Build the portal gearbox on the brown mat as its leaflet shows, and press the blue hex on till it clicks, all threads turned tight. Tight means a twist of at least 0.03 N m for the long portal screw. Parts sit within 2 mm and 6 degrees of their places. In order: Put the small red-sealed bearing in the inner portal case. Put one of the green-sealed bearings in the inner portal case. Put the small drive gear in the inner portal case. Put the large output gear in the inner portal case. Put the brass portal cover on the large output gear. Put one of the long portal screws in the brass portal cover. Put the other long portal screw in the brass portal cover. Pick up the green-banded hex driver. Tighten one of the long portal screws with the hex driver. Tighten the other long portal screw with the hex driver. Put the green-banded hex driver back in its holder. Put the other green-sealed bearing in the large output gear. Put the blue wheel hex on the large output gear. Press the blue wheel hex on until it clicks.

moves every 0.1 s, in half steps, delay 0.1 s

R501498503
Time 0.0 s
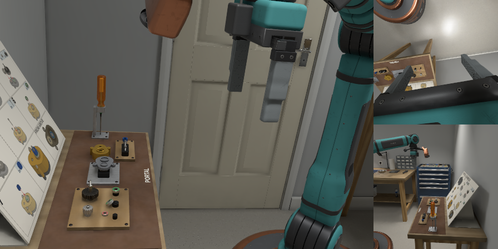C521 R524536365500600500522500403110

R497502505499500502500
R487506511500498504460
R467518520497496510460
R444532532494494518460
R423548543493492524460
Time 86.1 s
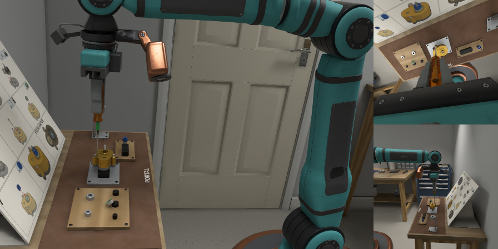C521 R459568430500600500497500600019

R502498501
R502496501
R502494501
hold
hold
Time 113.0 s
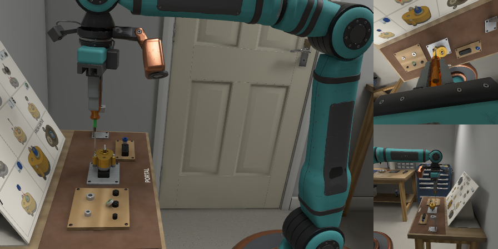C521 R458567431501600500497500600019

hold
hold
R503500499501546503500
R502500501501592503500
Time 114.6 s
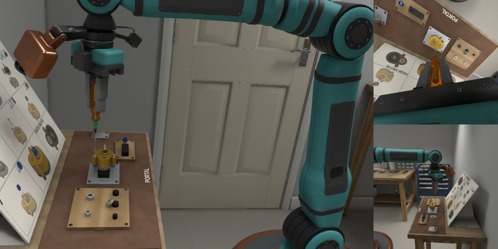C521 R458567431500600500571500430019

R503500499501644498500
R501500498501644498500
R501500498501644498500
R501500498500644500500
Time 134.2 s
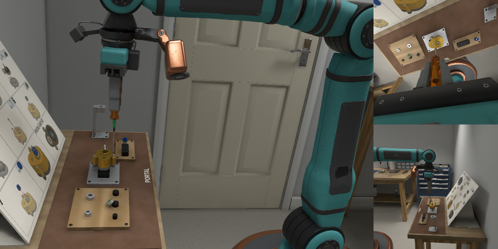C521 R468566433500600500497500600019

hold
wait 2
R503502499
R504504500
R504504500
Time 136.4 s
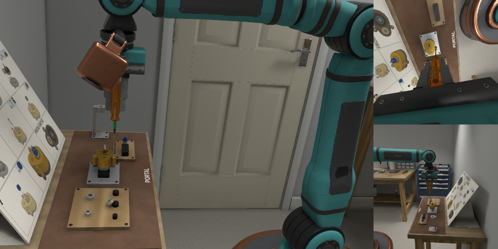C521 R468567433500600501600500507019

R503500502499646502500
R504500500499644502500
R504500500500644500500
R504500500500644500500
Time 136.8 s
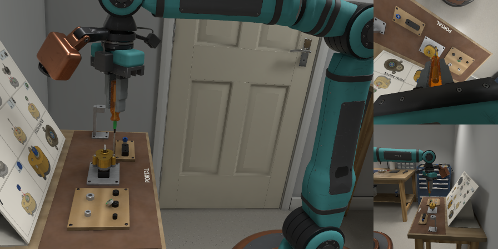C521 R468567433500600500572500431019

R504500500500646500500
R504500500500646500500
R503500499502646501500
R503500499502646501500
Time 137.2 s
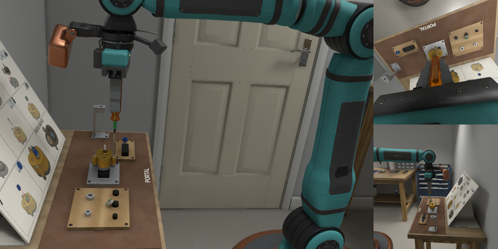C521 R468567433500600500497500400019

R503500499502646501500
R503500499502646501500
R503500499502644501500
R501500498500644500500
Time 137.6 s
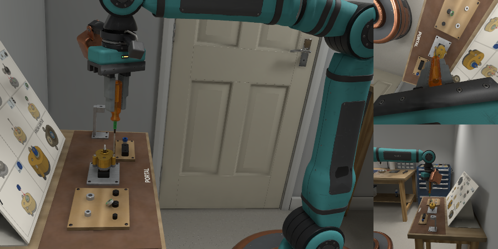C521 R468567433500600499424500435019

R501500498501646498500
R501500498501646498500
R501500498501646498500
R501500498501644498500
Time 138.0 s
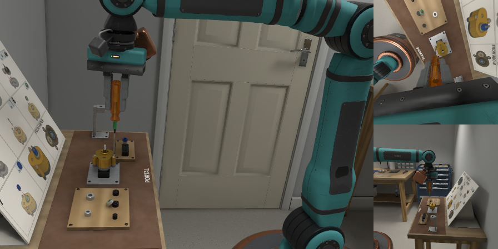C521 R468567433500600500401500513019

R500500500501646498500
R500500500501638498500
R500500500500600500500
hold
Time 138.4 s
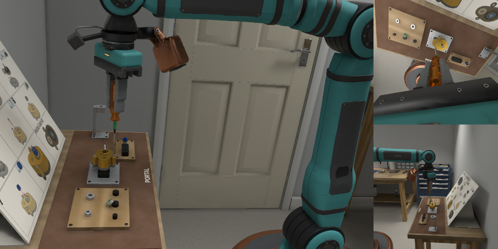C521 R468567433500600500441500581019

hold
hold
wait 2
R500494500
R502490501500494500500
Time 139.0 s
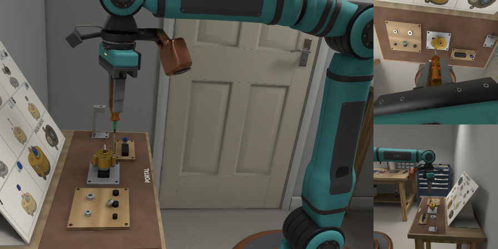C521 R468567433500600500453500588019

R502488501500454500500
R503490499500410500500
R503494499500376500500
R503498499500362500500
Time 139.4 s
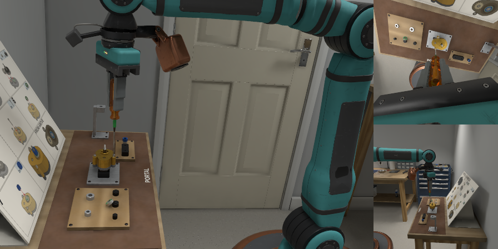C521 R468566433500600500436500577019

R502498501500358500500
R502498501502356501500
R503498499502356501500
R503498499500356500500
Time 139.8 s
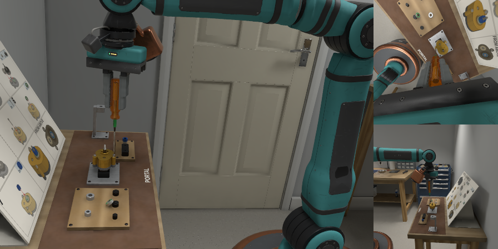C521 R468566432501600500400501507019

R504498500500356500500
R503496502499356502500
R503496502499356502500
R503496502499356502500
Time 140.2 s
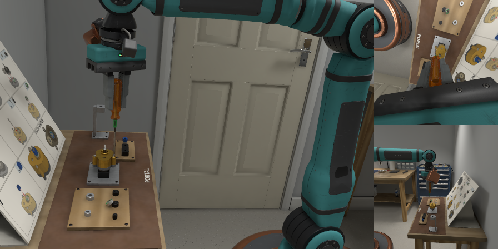C521 R468566432501600501428501430019

R502498501500356500500
R502498501500356500500
R502498501500356500500
R502498501498356499500
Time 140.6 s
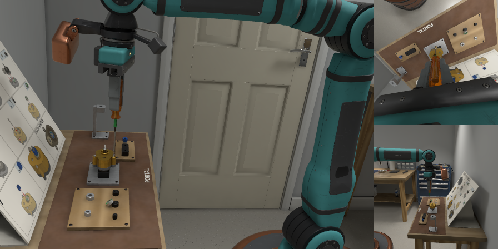C521 R468566432500600501503501400019

R502498501498356499500
R501498503498356499500
R501498503500356500500
R502496501500356500500
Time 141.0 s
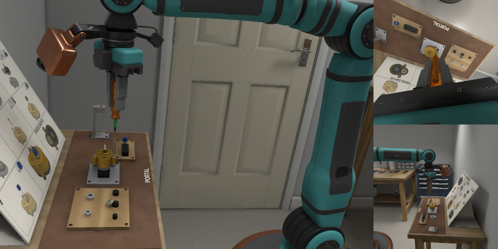C521 R468566433500600500576500435019

R502496501500356500500
R502496501500356500500
R502498501500356500500
R502498501501356498500
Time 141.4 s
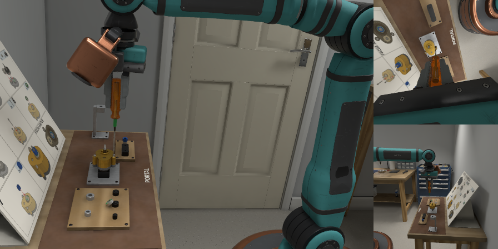C521 R468566433499600500599500513019

R500498500501356498500
R500500500501356498500
R501500498501356498500
R503500499500364500500
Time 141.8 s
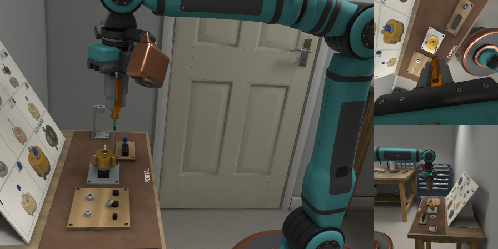C521 R468566433500600500557500582019

R503498499500402500500
hold
hold
hold
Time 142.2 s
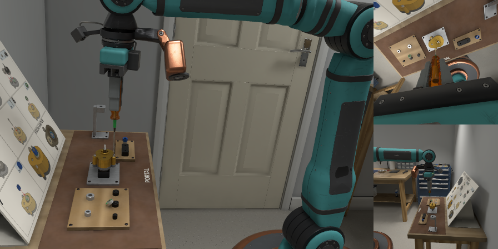C521 R468566433500600500499500600019

hold
hold
R503502502
R503506502
R503506502500498500500
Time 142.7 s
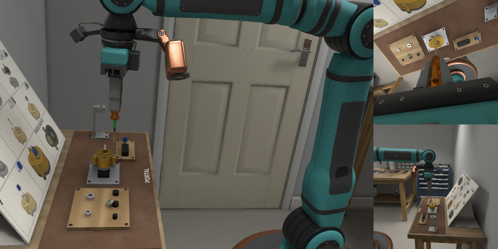C521 R468567433500600500497500600019

hold
hold
hold
R500500500
R500496500
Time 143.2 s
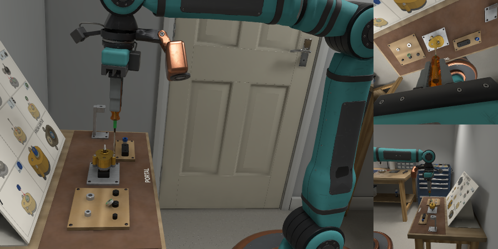C521 R468567433500600500496500600019

hold
hold
hold
hold
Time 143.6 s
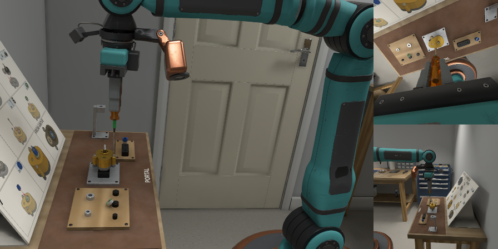C521 R468567433500600500496500600019

hold
R504500500
R504504500
R504504500
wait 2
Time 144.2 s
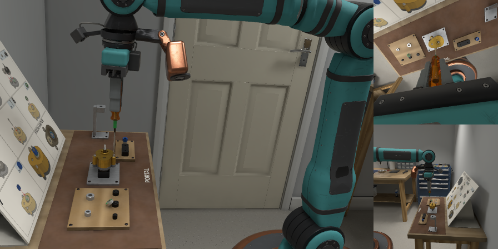C521 R468567433499600500496500600019

R500500500
R500496500
R500494500
hold
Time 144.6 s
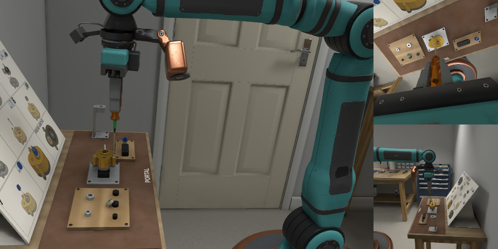C521 R468567432500600500496500600019

hold
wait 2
R502502501
R503506502
R503506502
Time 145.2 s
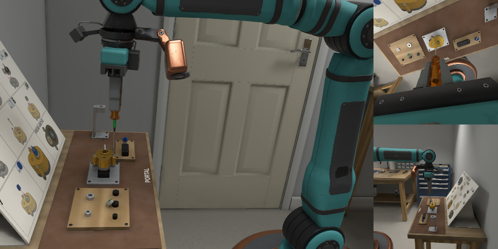C521 R468566432500600500496500600019

hold
hold
R502500501500546500500
R502500501500594500500
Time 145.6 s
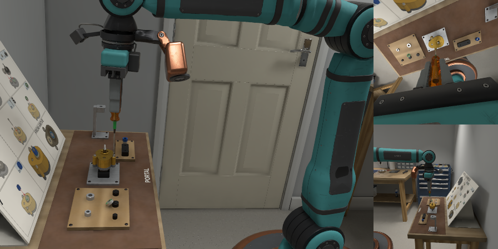C521 R468567433500600500496500600019

R502500501500630500500
R502500501500642500500
R502500501500644500500
R502500501500646500500
